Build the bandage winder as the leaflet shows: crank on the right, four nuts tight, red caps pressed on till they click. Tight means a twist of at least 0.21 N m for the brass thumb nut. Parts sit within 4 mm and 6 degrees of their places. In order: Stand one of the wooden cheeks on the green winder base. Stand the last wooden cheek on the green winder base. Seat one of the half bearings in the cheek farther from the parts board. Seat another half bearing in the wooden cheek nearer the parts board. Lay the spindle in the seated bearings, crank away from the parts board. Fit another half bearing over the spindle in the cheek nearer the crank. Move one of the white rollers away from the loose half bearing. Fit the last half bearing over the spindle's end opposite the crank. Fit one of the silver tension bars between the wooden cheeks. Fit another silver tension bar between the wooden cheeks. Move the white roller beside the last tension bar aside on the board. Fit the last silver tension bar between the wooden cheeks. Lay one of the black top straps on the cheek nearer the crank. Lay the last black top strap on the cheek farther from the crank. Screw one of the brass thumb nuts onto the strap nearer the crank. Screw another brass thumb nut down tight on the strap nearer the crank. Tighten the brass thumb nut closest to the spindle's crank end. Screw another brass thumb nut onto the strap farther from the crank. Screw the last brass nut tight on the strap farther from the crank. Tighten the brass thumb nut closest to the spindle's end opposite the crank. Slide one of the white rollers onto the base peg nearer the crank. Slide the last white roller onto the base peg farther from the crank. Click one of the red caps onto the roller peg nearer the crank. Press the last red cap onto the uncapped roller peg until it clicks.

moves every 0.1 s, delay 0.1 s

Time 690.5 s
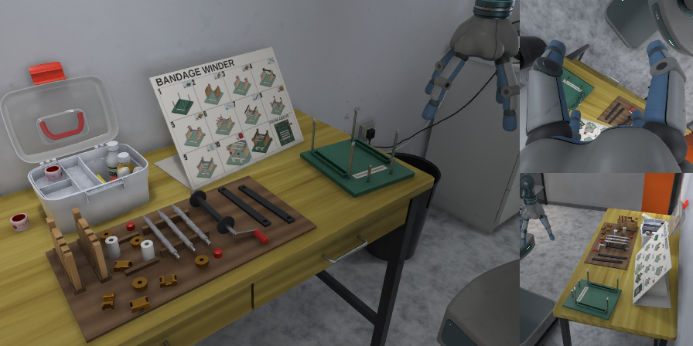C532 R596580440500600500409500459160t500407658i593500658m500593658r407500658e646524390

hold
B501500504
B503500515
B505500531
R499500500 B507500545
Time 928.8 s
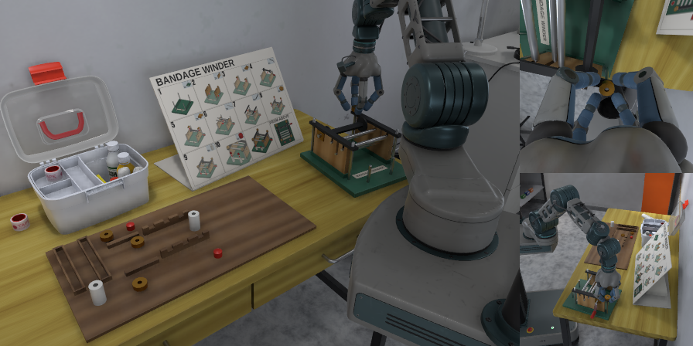C532 R570624544500600500502500600035t500473657i527500657m500527657r473500657e575528479

Rt500505500i496500500m500495500
Rt500501500i499500500m500499500r501500500
Rt500504499i494500498m500494498r506500498
Rt500506497i490500496m500490495r510500496
R499500500500504500500t500507496i489500495m500488494r512500494
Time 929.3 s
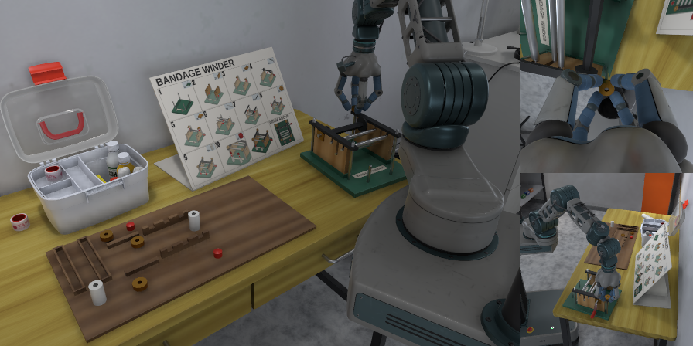C532 R570624544500600500502500600025t500478657i523500657m500522657r478500657e575528479

R499499500500521500500t500504498i494500497m500492496r507500496
R499499500500540500500t500502499i496500498m500494497r506500497
R500499500500550500500t500503499i495500498m500493497r507500497
R500499500500552500500i493500497m500491496r508500496
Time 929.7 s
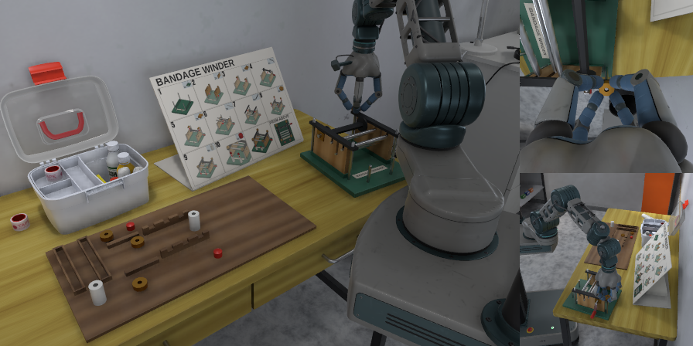C532 R570624544500600499532500595022t500480656i521500656m500521657r479500656e574528479

R500500500500551500500t500505498i492500496m500490496r510500496
R500500499501551500500i491500496e498499499
R500499499501552500500
R500499499500552500500m500489495
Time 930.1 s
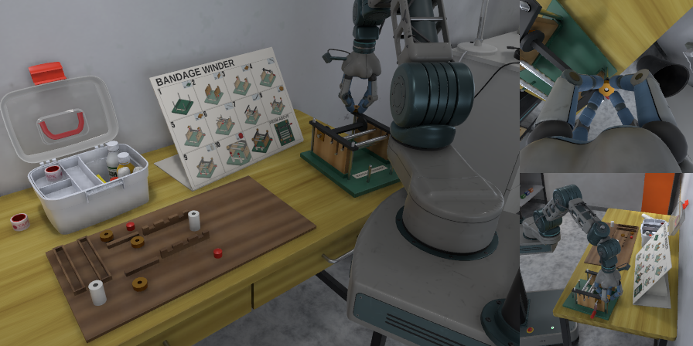C532 R570625544500600500589500546022t500480656i520500656m500521657r480500656e572528479

R500500500500551500500
R500500499500551500500
R500500499500551500500
R500500499500548500500
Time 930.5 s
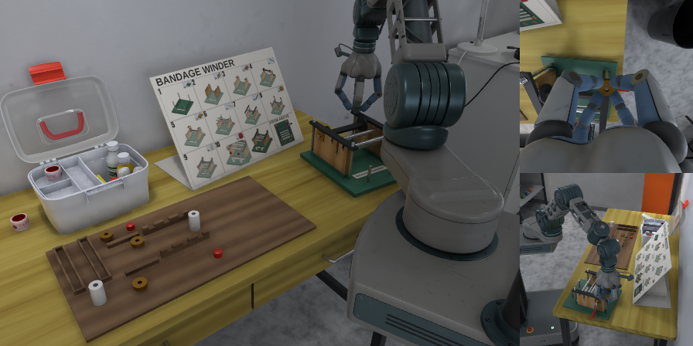C532 R570625544500600500596500471021t500480656i521500656m500521657r480500656e570528479

R500500499500530500500
R500500499500511500500
hold
hold
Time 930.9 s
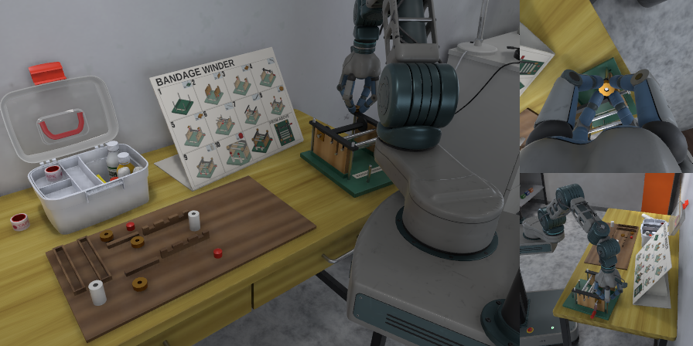C532 R570625544500600501573501431021t500480656i520500656m500521657r480500656e569528479

Rt500504499i493500497m500493497r507500497
Rt500501500i498500499m500497499r502500499
Rt500499500i501500500m500501500r499500500
Rt500497500i503500500m500503500r497500500
Rt500495500i505500500m500505500r495500500
hold
Ri502500500r496500500
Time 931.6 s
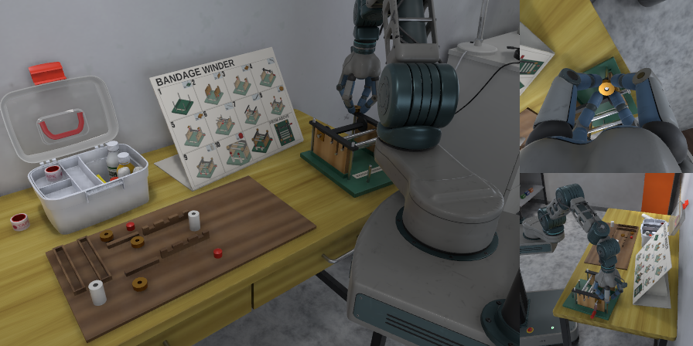C532 R570625544500600500573501432029t500476657i525500656m500524657r476500657e569528479

Rt500498500i502500500m500503500r497500500
Ri502500501
Rt500498501r498500501
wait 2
R500490500i501500500
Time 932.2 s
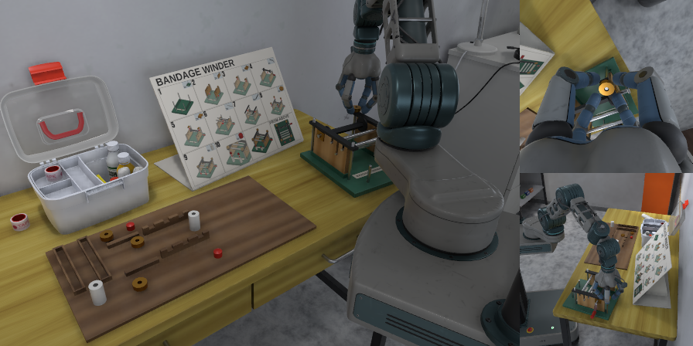C532 R570625544500600500573501432037t500472658i528500657m500528657r472500657e569528479

R499481499500499500500m500501501
R495481495500497500500
R490488489499495500500
R482496479499493500500e493486485
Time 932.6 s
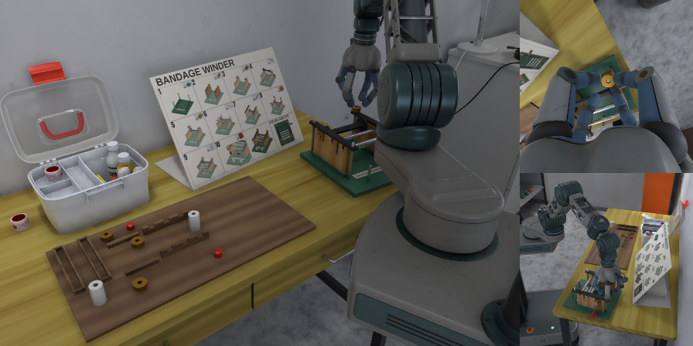C532 R569618543500600500575501434038t500472658i529500657m500529658r472500658e568526476

R473502469500490500500e489482480
R466505460500486500500
R461506455500483500500
R459506453500481500500
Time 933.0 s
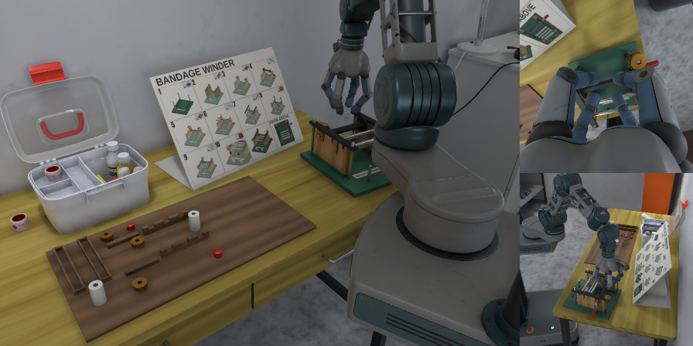C532 R556619529500600500585501448038t500472658i529500657m500529658r472500658e563519468

R459505452499480500500
R459505452499479499500
R459506453499478499500
R459506453499476500500
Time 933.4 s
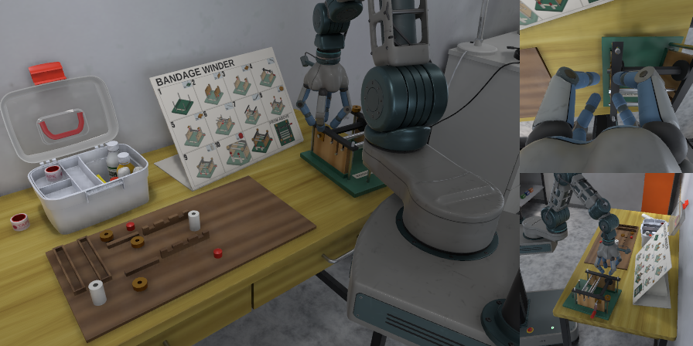C532 R539622508500600501597500476038t500472658i529500657m500529658r472500658e554512455

R460506453499475501500e487493476
R460506452500475500500e487495477
R460506453500475500500
R458506453499474500500
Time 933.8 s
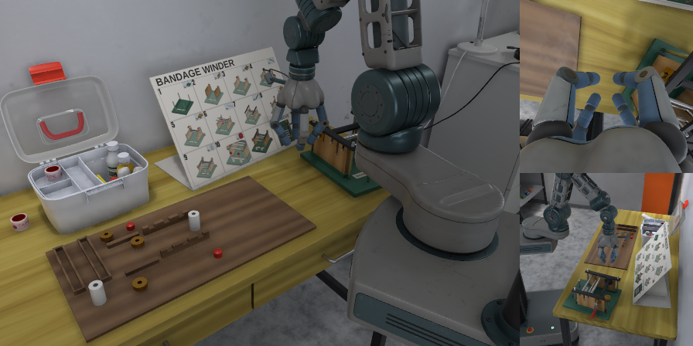C532 R521624488500600501599499513038t500472658i529500657m500529658r472500658e547509444

R459506453499474500500
R459506453499474500500
R459506452499474500500
R459506452500474500500
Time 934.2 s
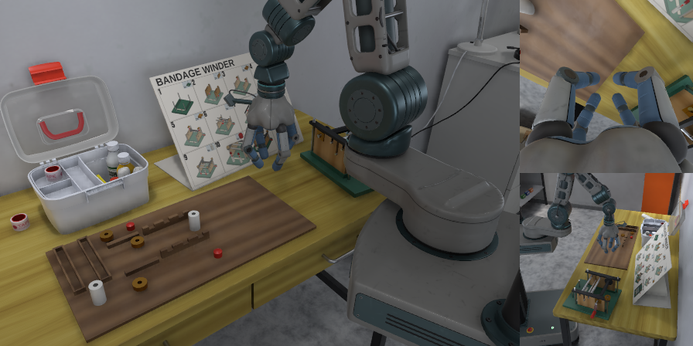C532 R503627468501600500586499550038t500472658i529500657m500529658r472500658e539508435

R460506453500474501500
R460506453499474501500
R459506453499475500500
R459506453500476500500
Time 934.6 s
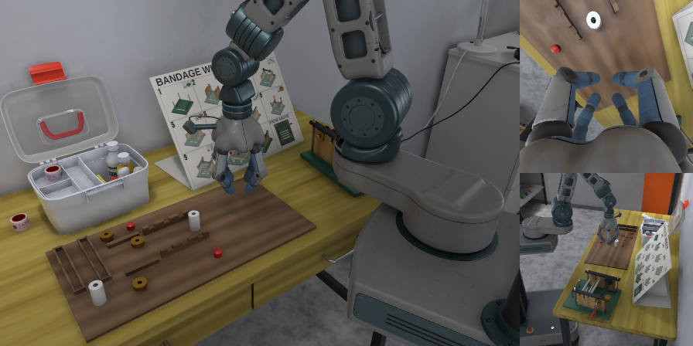C532 R485630447500600500561500580038t500472658i529500657m500529658r472500658e528509428

R459506452500476501500
R460506453500477501500
R460506453500479500500
R459506453499480500500e470511480
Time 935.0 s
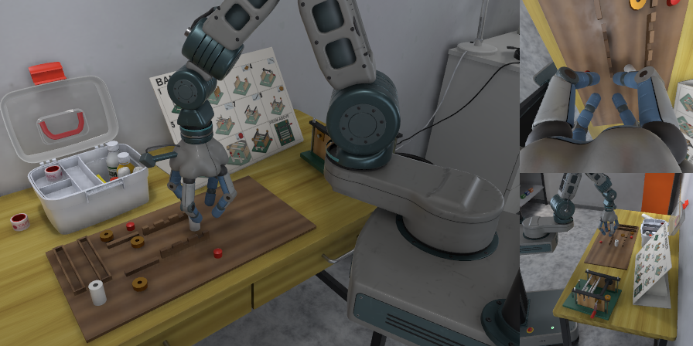C532 R468633427500600500530499596038t500472658i529500657m500529658r472500658e515512419

R459506453499481501500e471513479
R461506455500483501500e472514476
R463506456500486501500
R469511464500490501500
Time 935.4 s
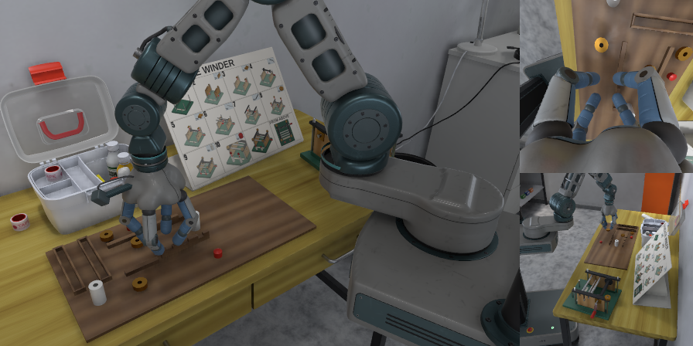C532 R450635407501600500503500600038t500472658i529500657m500529658r472500658e501517409

R477516474500493500500
R487518486499496500500
R496516495499499501500
R500509500
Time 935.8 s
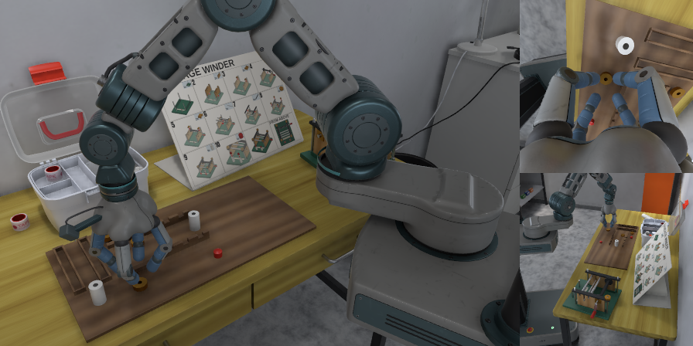C532 R442642397501600500494500600038t500472658i529500657m500529658r472500658e491524401

hold
hold
R501500501
R501501501
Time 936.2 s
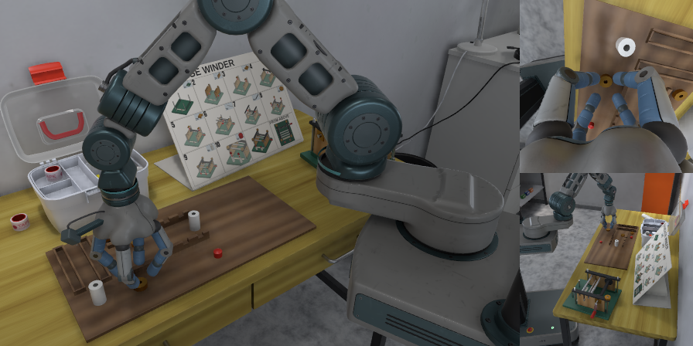C532 R442643397500600500494500600038t500472658i529500657m500529658r472500658e490525401

R500506500
R501512500
R501514500
R501512500
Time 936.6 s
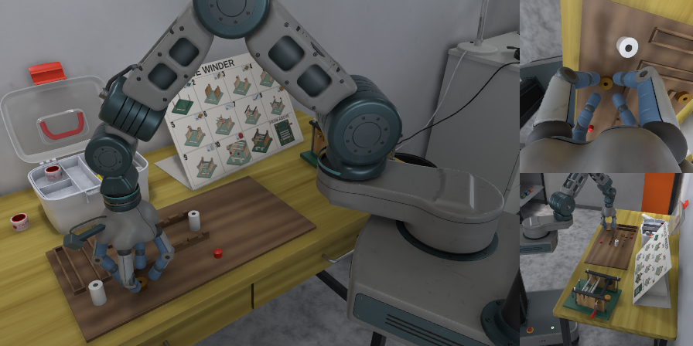C532 R442647397500600500494500600038t500472658i529500657m500529658r472500658e489526401

R500511500
R500509500
R500505500
hold
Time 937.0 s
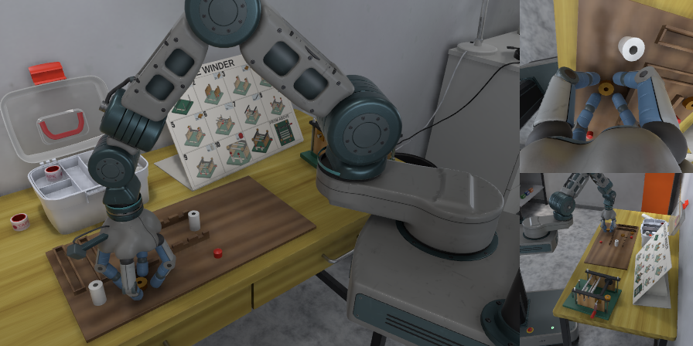C532 R442651397500600500494500600038t500472658i529500657m500529658r472500658e486529401

hold
R500501500
Rt500506500i495500500m500494500r505500500
hold
Rt500506500m500494500r505500500
Ri495500500m500495500r505500500
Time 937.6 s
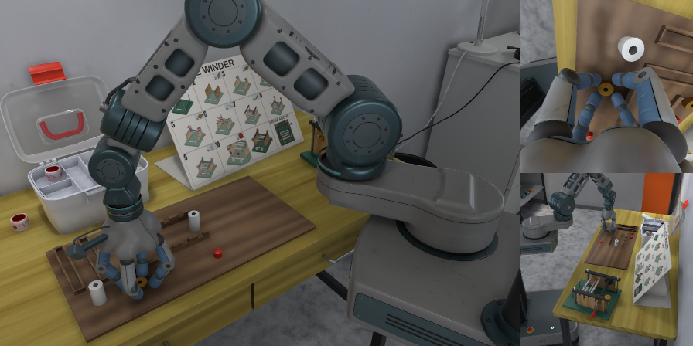C532 R442651397500600500494500600030t500476658i526500657m500526658r475500658e486529401

Rt500503498i496500498m500495498r504500498
Rt500507497i491500497m500490496r510500496
Ri493500497r508500496
Ri493500497r508500497
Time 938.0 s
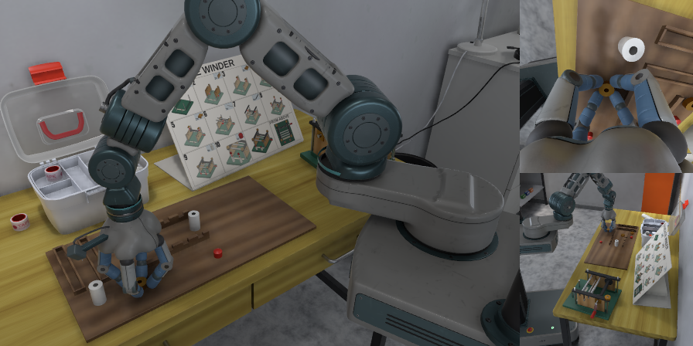C532 R442652397500600500494500600023t500480657i521500656m500521657r479500657e486529401

Rt500507497i492500496m500490495r509500496
Rt500506497
Rt500506498i493500497m500491496
hold
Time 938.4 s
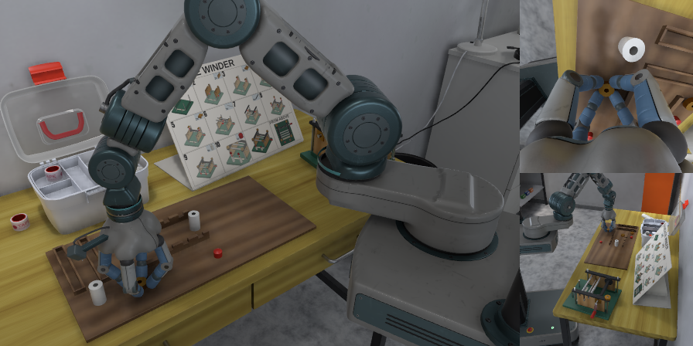C532 R442652397500600500494500600021t500480657i520500656m500521657r480500657e486529401

hold
Rr508500496
Rt500504498i496500498m500494497r506500497
Rm500494498r505500498
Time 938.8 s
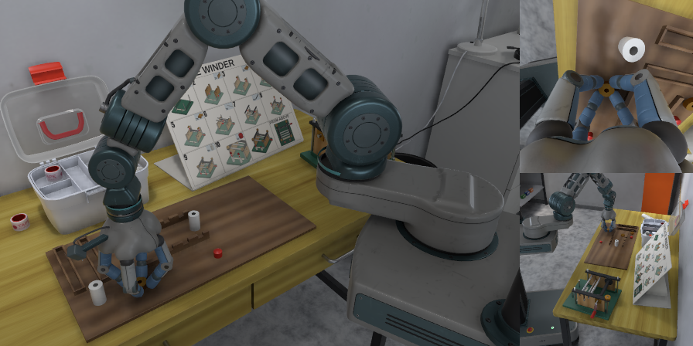C532 R442652397500600500494500600021t500480657i520500656m500521657r480500657e486529401

hold
Rt500505498i494500498m500492497r507500497
hold
R500497500
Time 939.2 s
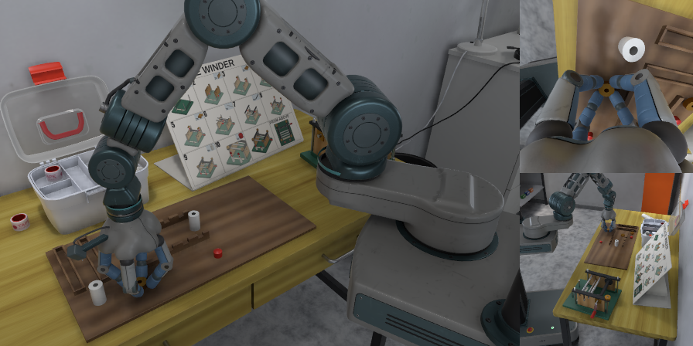C532 R442652397500600500494500600022t500480657i521500656m500521657r479500657e486529401

R500491500
R502486501500498500500
R505483504500496500500
R513485511500494500500
